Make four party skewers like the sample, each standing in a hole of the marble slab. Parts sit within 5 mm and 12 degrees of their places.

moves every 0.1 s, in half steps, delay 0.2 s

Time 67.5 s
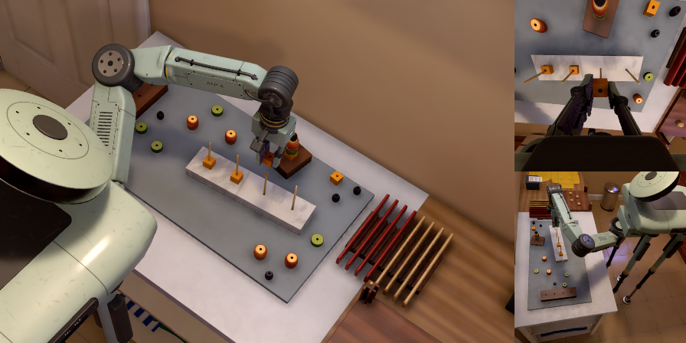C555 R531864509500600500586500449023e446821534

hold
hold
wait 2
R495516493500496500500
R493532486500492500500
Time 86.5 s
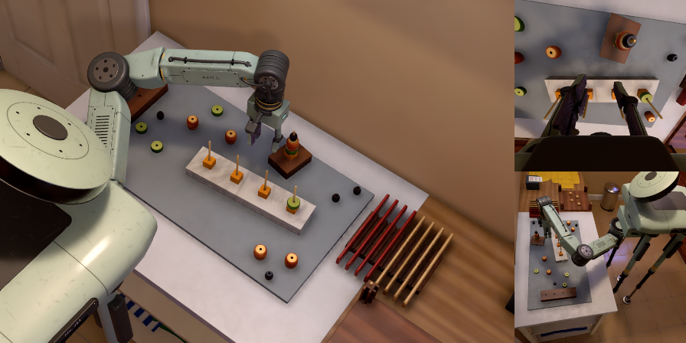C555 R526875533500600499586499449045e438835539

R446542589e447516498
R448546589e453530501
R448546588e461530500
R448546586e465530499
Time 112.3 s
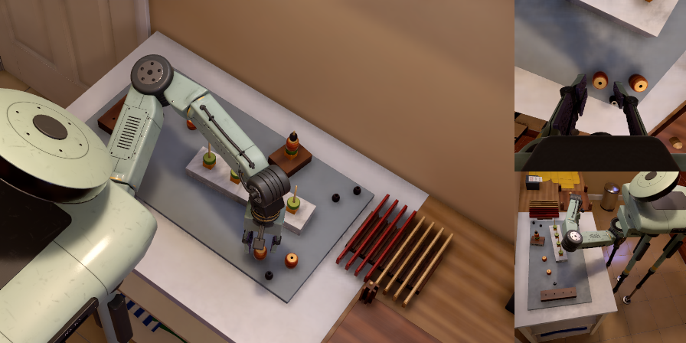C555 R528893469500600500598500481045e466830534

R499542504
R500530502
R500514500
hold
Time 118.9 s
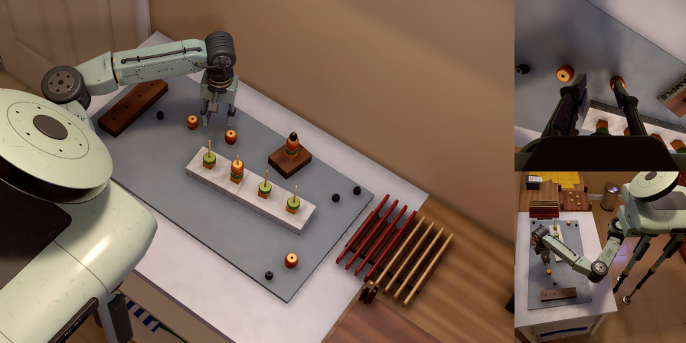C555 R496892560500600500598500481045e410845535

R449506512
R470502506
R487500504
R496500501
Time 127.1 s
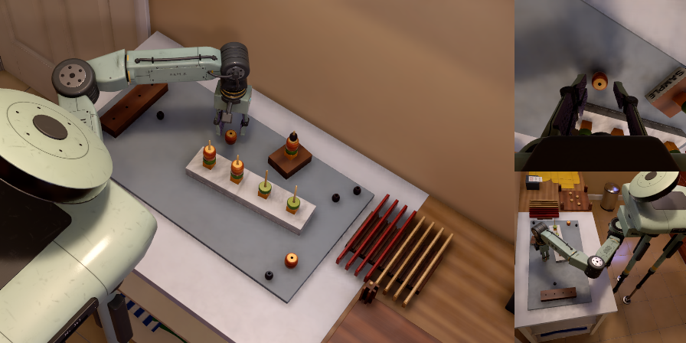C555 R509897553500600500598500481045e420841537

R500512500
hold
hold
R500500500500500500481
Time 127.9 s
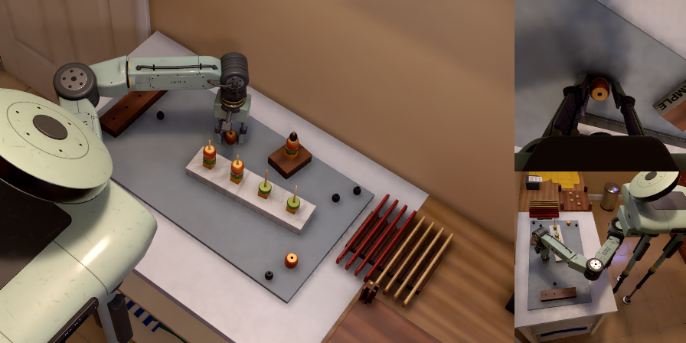C555 R509902553500600500598500481031e420843538

hold
R500498500
R500488500
R500474498
R507452487e507470495
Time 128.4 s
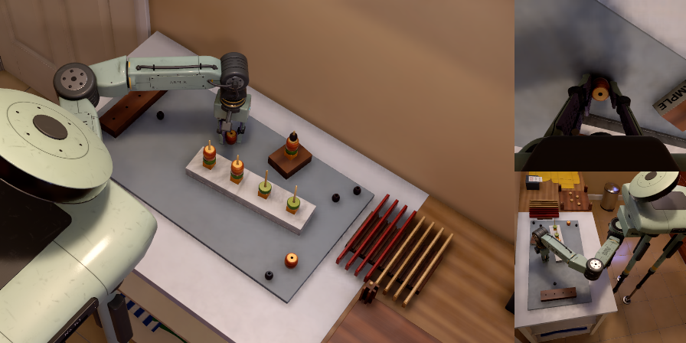C555 R509902553500600500598500481029e420843538

R514434472e513460494
R521426455e522456494
R528424442
R532426433
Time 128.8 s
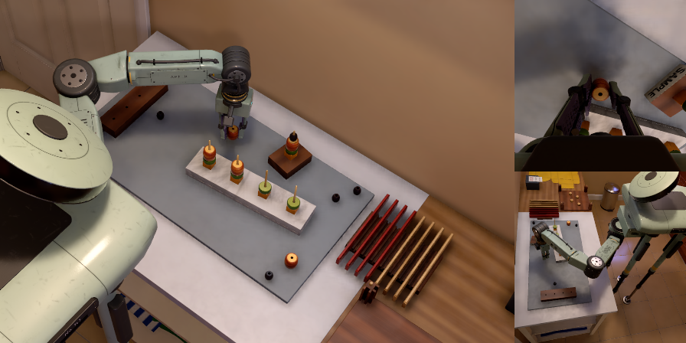C555 R511891549500600500598500481029e422835536

R534430431
R537434428e541454490
R538438424
R538444420
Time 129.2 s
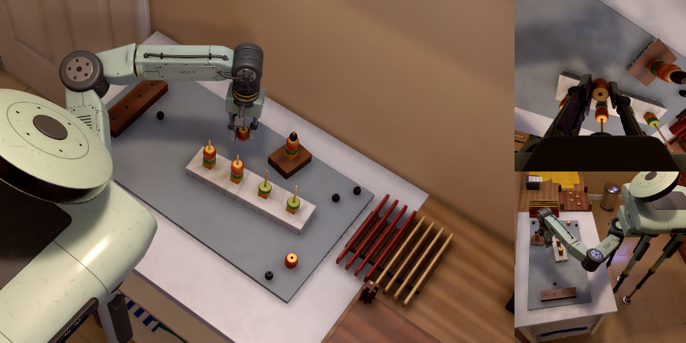C555 R518875535500600500598500481029e430826535

R538452422
R535464425
R529476438e549502502
R521486455e540512506
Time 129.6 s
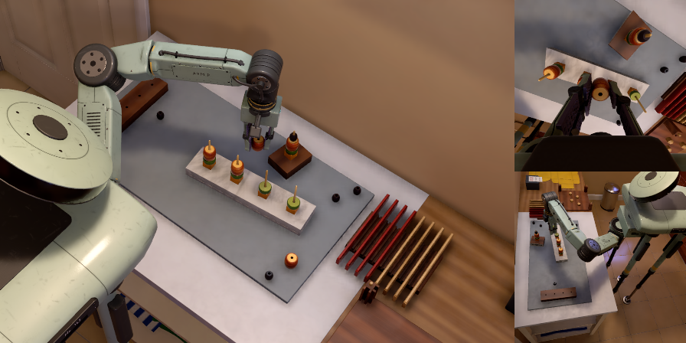C555 R526863518500600500598500481029e440819533

R513496474
R507500487
hold
hold
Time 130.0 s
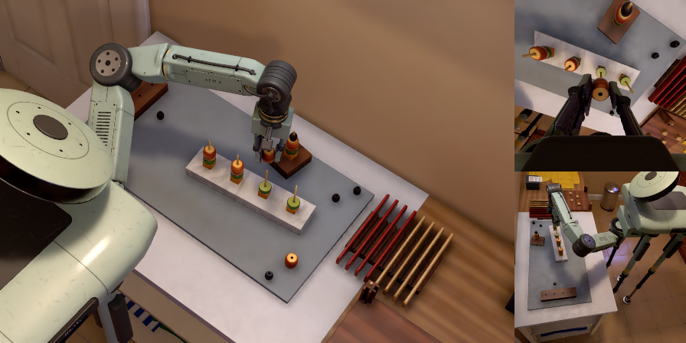C555 R530861509500600500598500481029e446820533

R500500502
hold
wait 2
R499512496
R498522489
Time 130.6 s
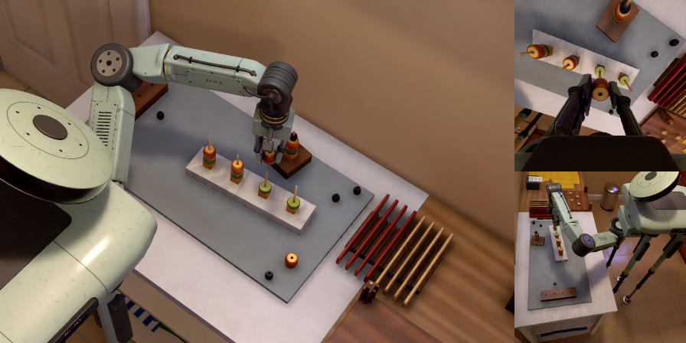C555 R531861509500600500598500481029e446820533

R496528489
R497528493
R498530498
R500532500
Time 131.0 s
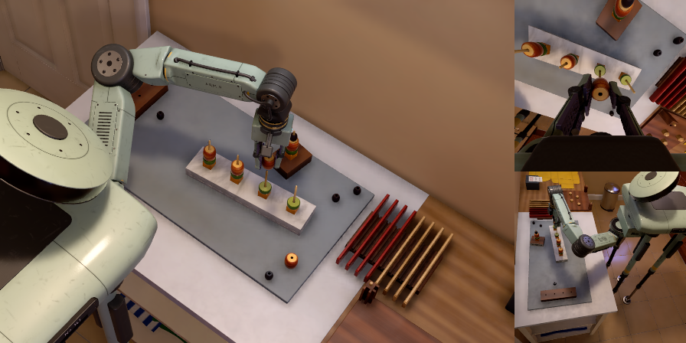C555 R530866508500600500598500481029e445822534

R500548500
R500566500e496524509
R500568500
R500554500
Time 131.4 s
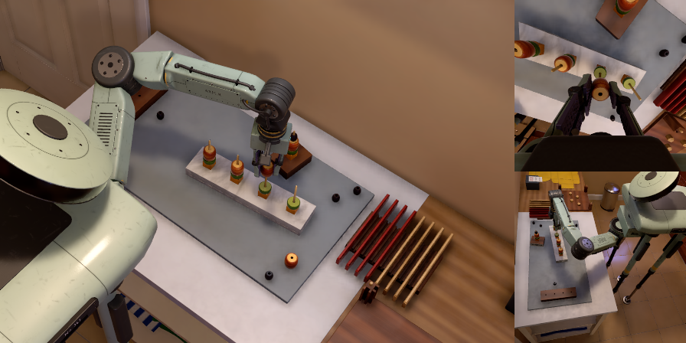C555 R530875508500600500598500481029e445827536

R500534500500500500500
R500516500500500500511
hold
R500502500
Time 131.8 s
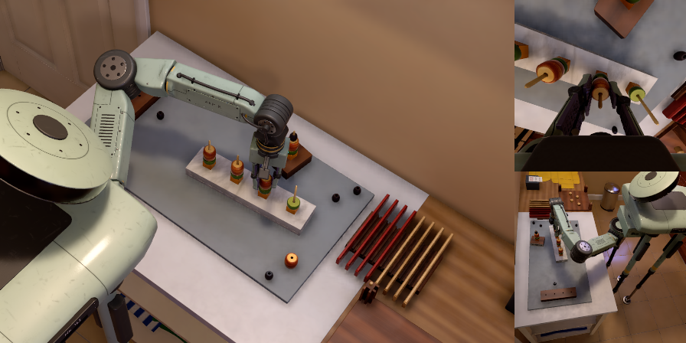C555 R530885508500600500598500481029e445831538

hold
hold
hold
R499486496
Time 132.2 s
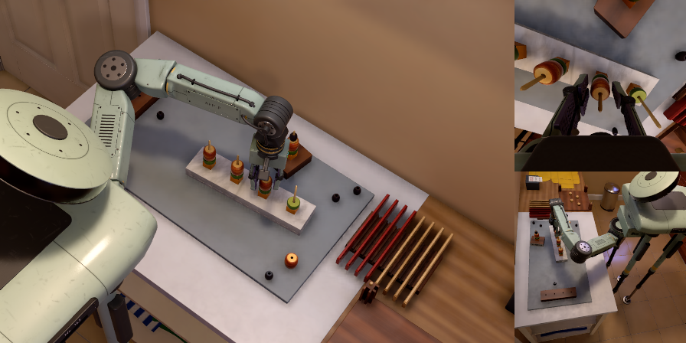C555 R530886508500600500598500481040e445831538

R496476487500500500505
R494484460
R492502435
R498516418e532484492
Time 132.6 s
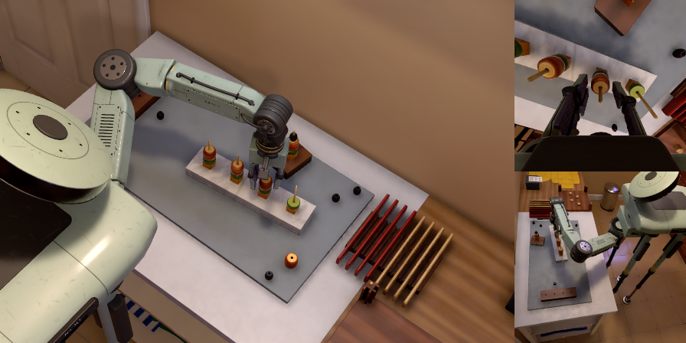C555 R529883504500600500598500481045e446829537

R504524407e551492492
R516528407e572522498
R528530410e585528494
R542528414
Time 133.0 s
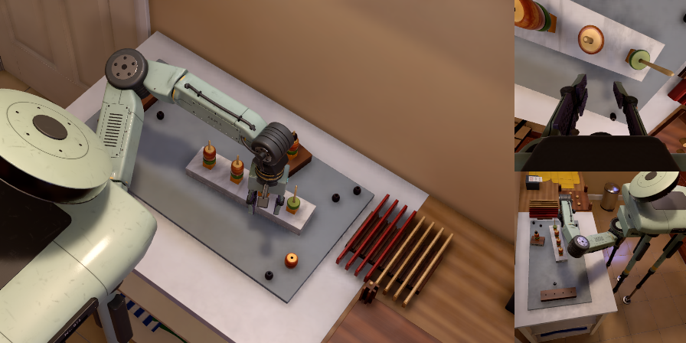C555 R531887485500600500598500481045e456829536

R548524422
R549518436
R549514451
R537506467
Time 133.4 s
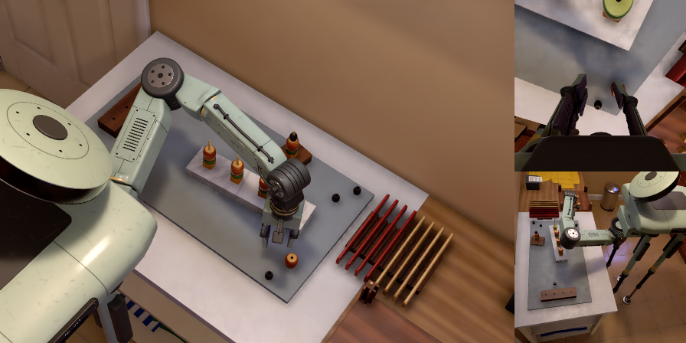C555 R540892469499600500598501481045e476831531

R522502480
hold
R502500498
hold
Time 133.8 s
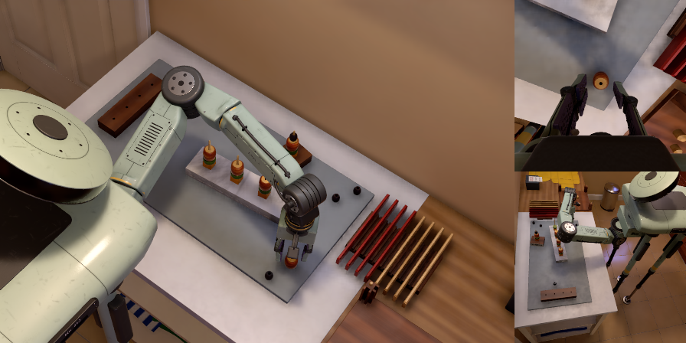C555 R546893464500600500598500481045e483831528

hold
R500524502
R499544504e501514504
R497544504
R498528502
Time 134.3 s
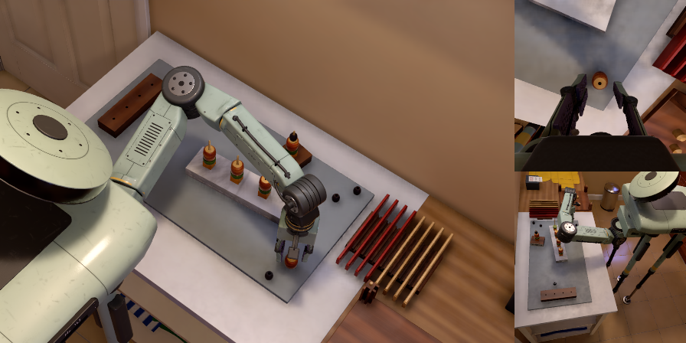C555 R546897464500600500598500481045e483833529

R500514500
hold
hold
R500500500
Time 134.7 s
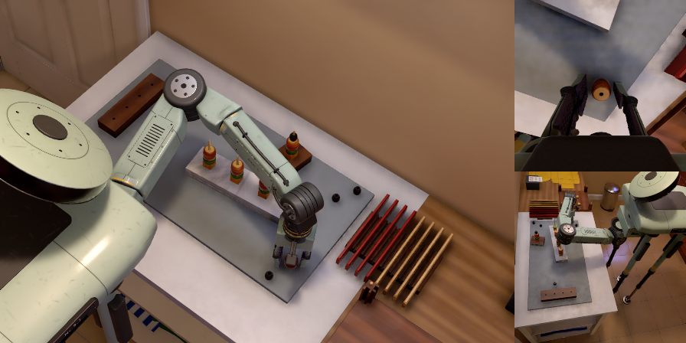C555 R546902464500600500598500481045e483835529

R500500500500500500482
hold
hold
hold
hold
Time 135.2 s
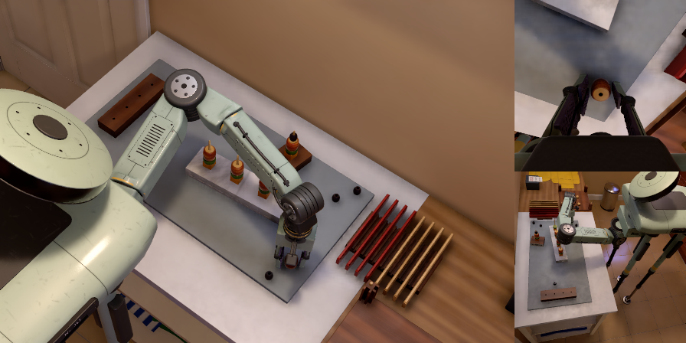C555 R546902464500600500598500481032e483835529

hold
R500498500
R500488500
R499472504
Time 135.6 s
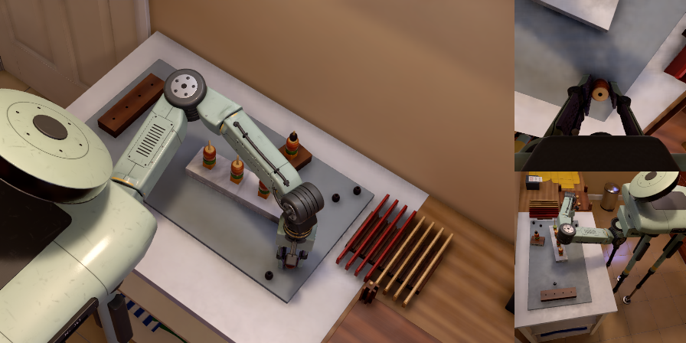C555 R546902464500600500598500481029e483835529

R502450513
R501432525
R502420541e469466502
R504416554
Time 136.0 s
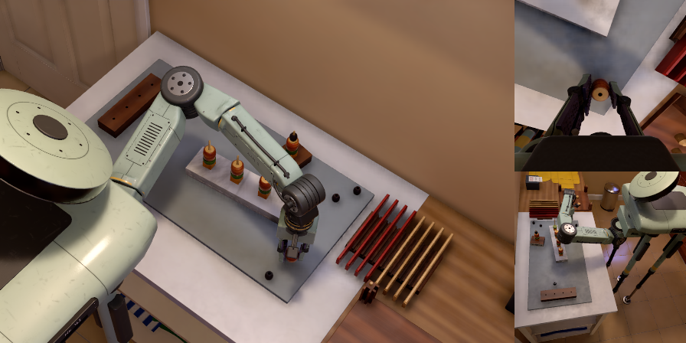C555 R546892467500600500598500481029e480831529

R504418562
R505420568
R506424575
R505432578e471480502
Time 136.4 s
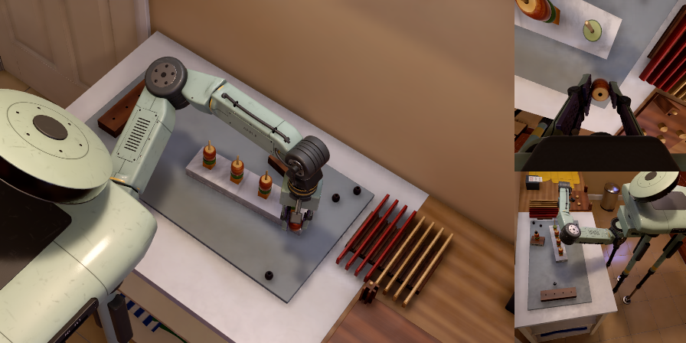C555 R547874480500600500598500481029e472825530

R505446576e475482501
R505462566
R503482547
R502492529
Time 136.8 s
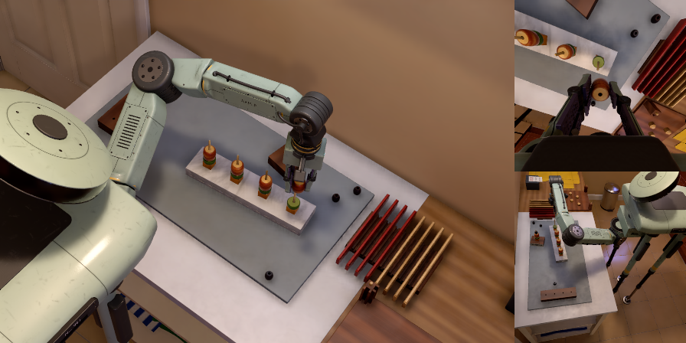C555 R547862496500600499598500481029e467823531

R502498513
hold
hold
R500500500
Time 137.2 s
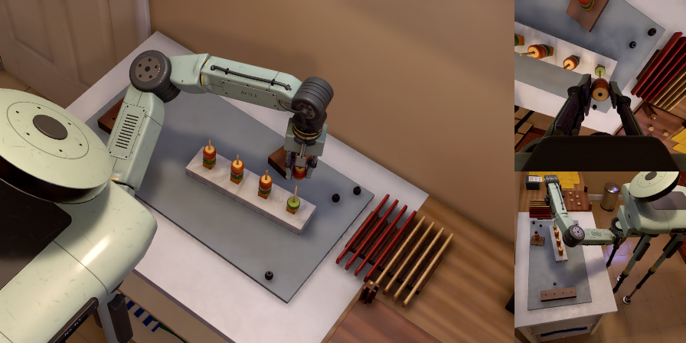C555 R548861499500600500598500481029e466823531

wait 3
R499512496
R498524489
R498530491
R497528493
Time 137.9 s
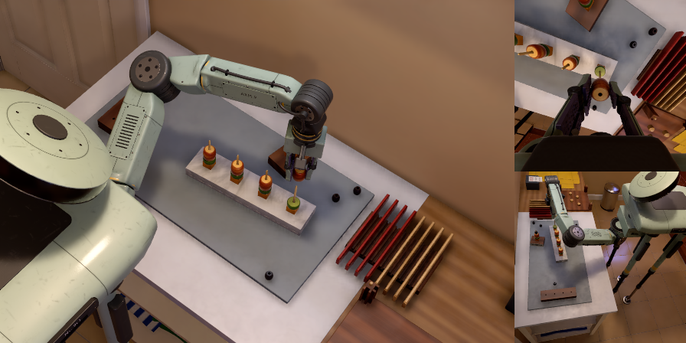C555 R548863498500600500598500481029e466824532

R498528498
R500532500
R500550500e496518507
R500566500e496524509
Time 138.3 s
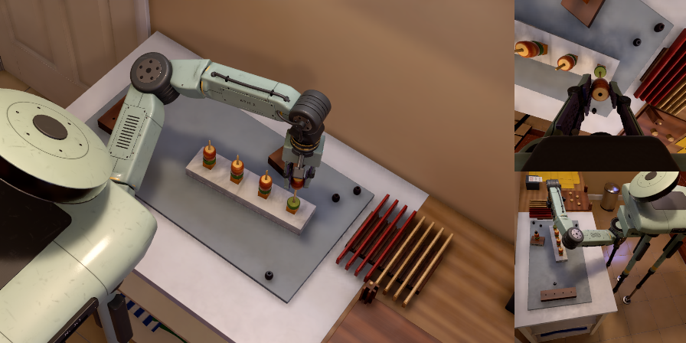C555 R547870498500600500598500481029e466827533

R500566500e498528510
R500556500e498522508
R500536500e499516506
R498516498500500500510
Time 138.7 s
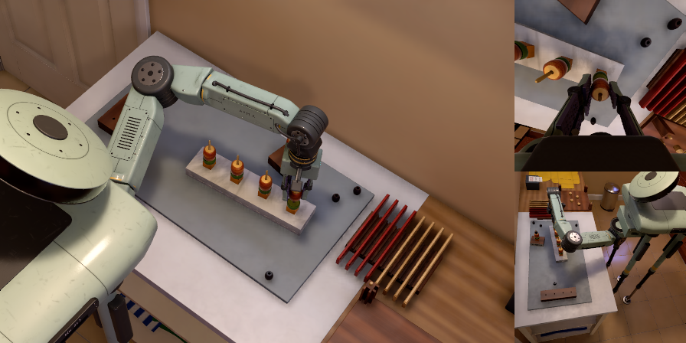C555 R547883498500600500598500481029e466832535

hold
R500500500
hold
hold
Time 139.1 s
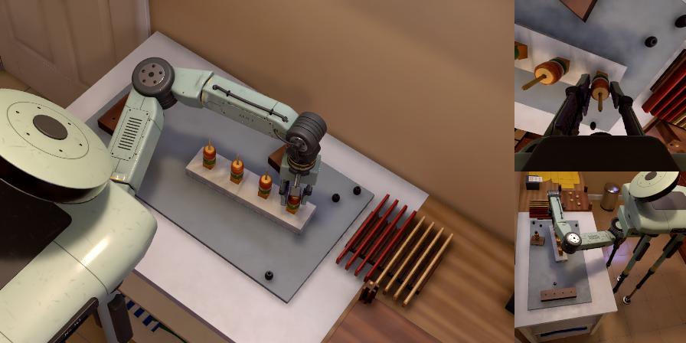C555 R547885497500600500598500481040e466833535

hold
R500486500
R500466500
R500444500
R502426500
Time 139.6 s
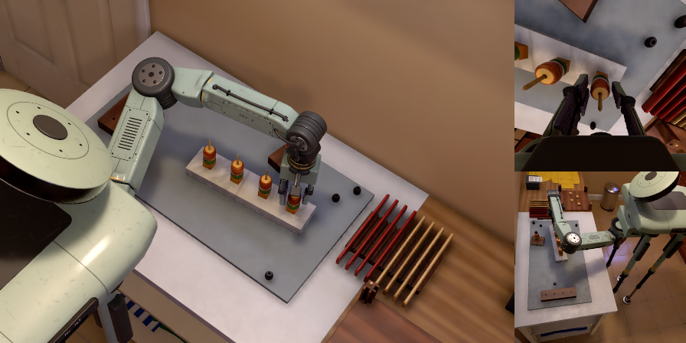C555 R547883498500600500598500481040e466832535

R509414504e510460482
R523422509500502500494e518462479
R547470518500506500500e538490483
R570524528500508500500e551516488
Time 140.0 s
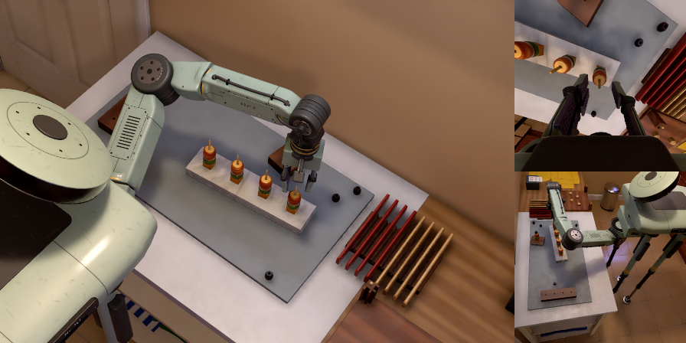C555 R549867498500600500598500481040e468825531

R579558534500510500500
R575568531502510500500
R570572528502508498500
R570574528500508498500
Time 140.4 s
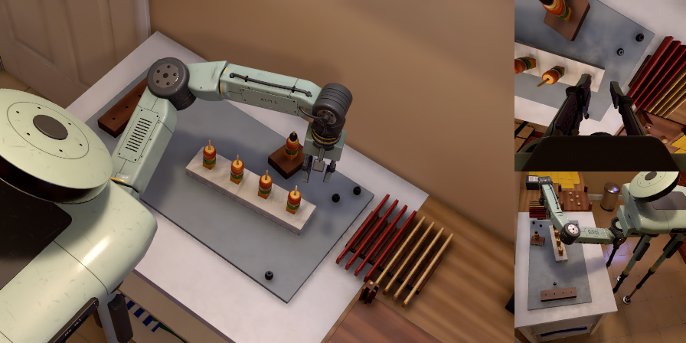C555 R563872504499600499597500475034e480830529

R570574528500508498500e548538483
R570570528502508498500
R564558527502508498500
R556548523500506498500
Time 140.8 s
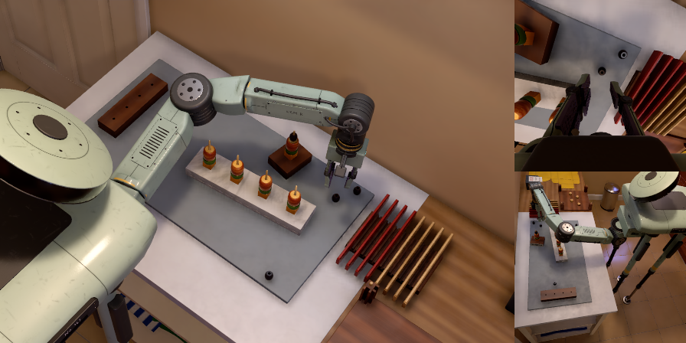C555 R578887510499600499595501469034e491839525

R540532516502504498500
R525518509502504498500
R513508505
hold
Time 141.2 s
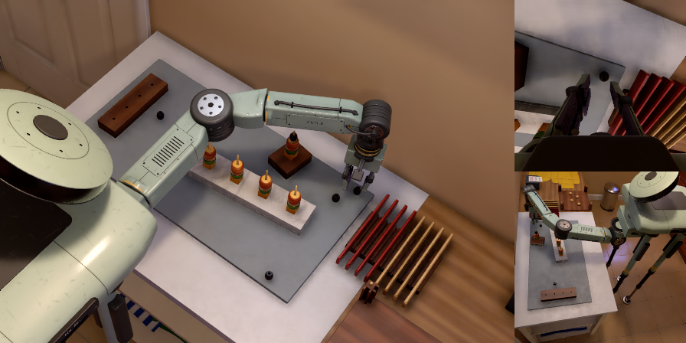C555 R588895515499600500594501465034e499843521

hold
hold
R500520502
R500538502
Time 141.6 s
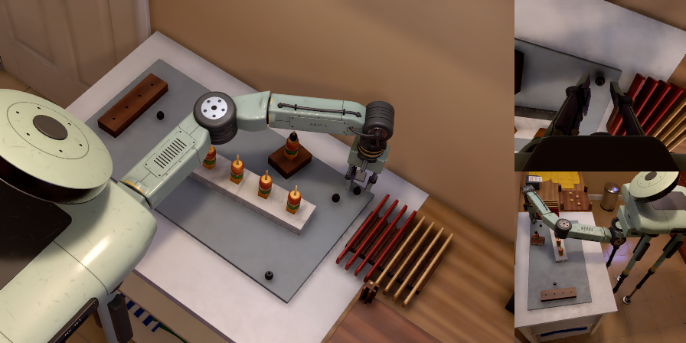C555 R589896515500600500593500465034e499844520

R500538500e495514505
R500524500e495506503
R500510500
hold
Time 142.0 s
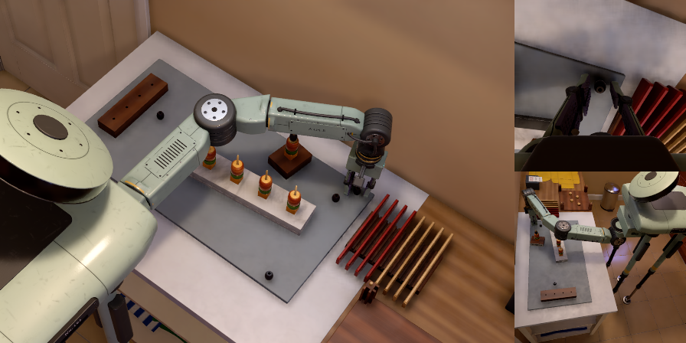C555 R589902515500600500593500464034e499846521

hold
hold
R500498500500500500482
hold
R500500500
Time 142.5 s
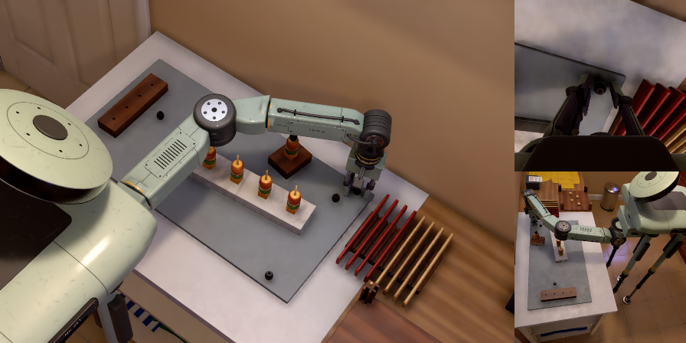C555 R589903515500600500593500465033e499847521

hold
hold
hold
R500498500
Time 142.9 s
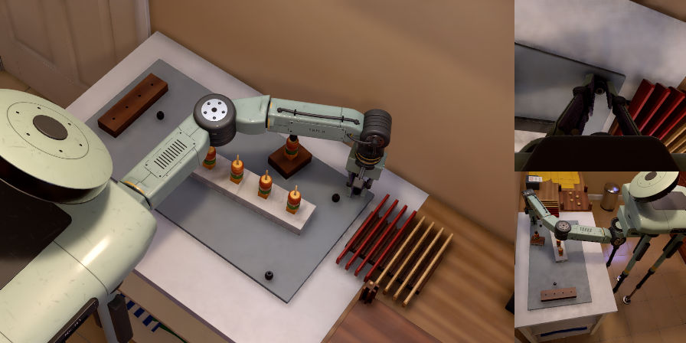C555 R589903515500600500593500465018e499847521

R500488500
R496474499
R484458499
R468442498
R448436496e456460524
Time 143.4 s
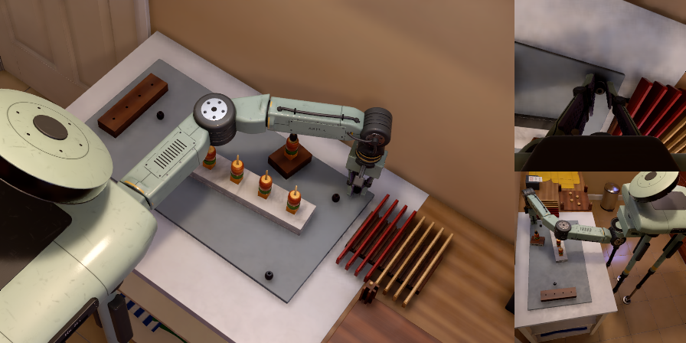C555 R588899515500600500593500465018e498844522

R434434495e441456529
R425436495
R424442493
R420446494
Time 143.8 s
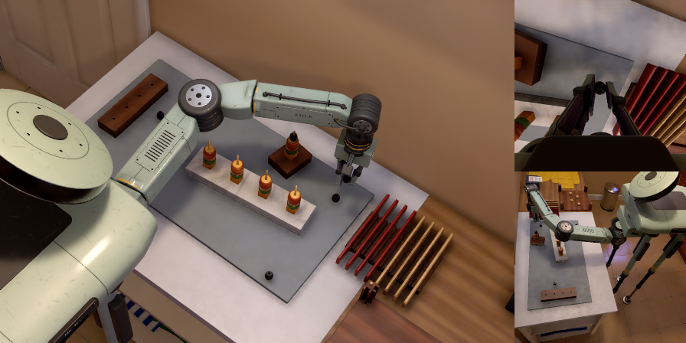C555 R576885514500600501594500465018e486836528

R416450493
R414452493e427472520
R412456493498500502500e423472517
R410460492
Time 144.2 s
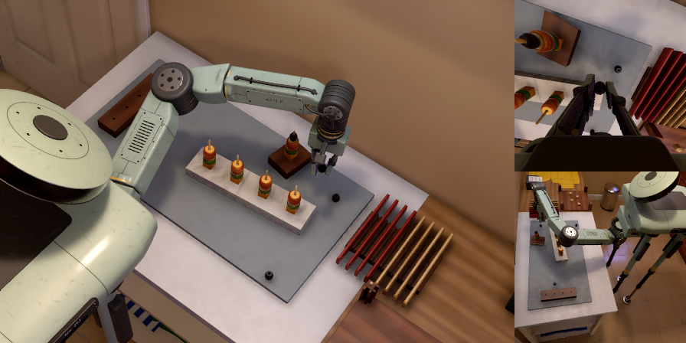C555 R559874512501600501593500464018e470830533

R410466492
R418474494
R434482495
R452492497
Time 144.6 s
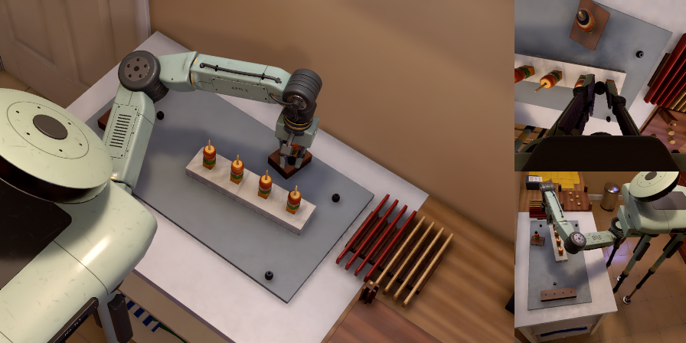C555 R540865511501600501594499465018e454827536

R470498498
hold
R496500499
hold
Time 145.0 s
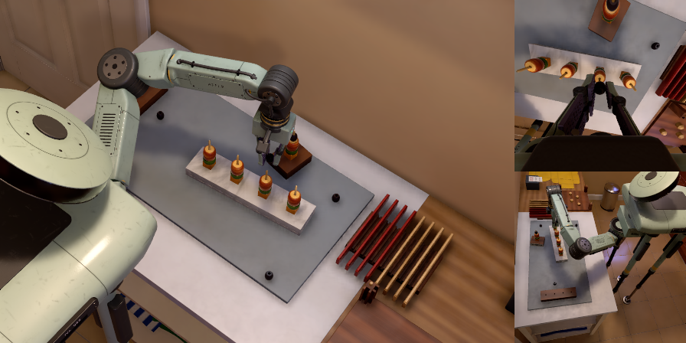C555 R530864510501600500594500465018e447827536

R500500500
hold
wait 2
R500516490e498500500
R500532482e498504502
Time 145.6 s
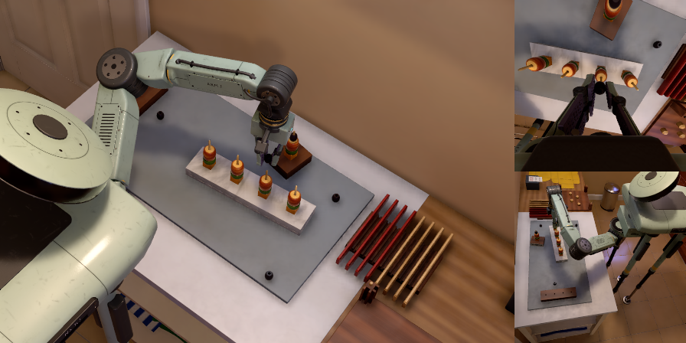C555 R530864510500600500594500465018e448827536

R498536487
R499534496
R500542500
R500548502
